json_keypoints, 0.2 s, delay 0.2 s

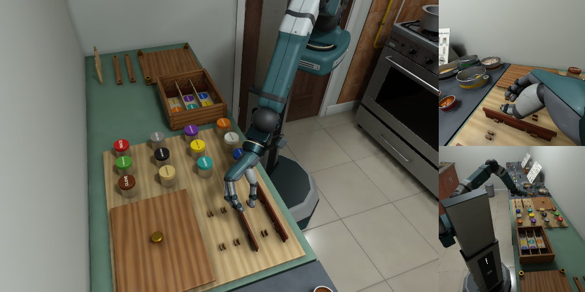R 157 -716 119, 54 -41 -73, -60 -80 0, 15, tips 15 31 124, 24 62 126, 7 62 126. Base. Camera 343 -1129 767, -39 60 -70, 83 55 1
{"arm": {"points": [91.7, -666.4, 207.3, 167.2, -701.8, 119.2, 145.9, -729.9, 119.3], "thumb": [15.1, 31.5, 124.4], "index": [24.1, 61.9, 126.0], "middle": [6.7, 61.6, 125.6]}, "base": [0.0, 0.0, 0.000]}

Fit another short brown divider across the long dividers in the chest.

{"arm": {"points": [91.1, -666.5, 198.2, 166.5, -702.0, 110.0, 145.2, -730.1, 110.1], "thumb": [15.1, 30.7, 124.5], "index": [24.1, 61.8, 126.0], "middle": [6.7, 61.5, 125.6]}, "base": [-0.4, 0.0, 0.001]}
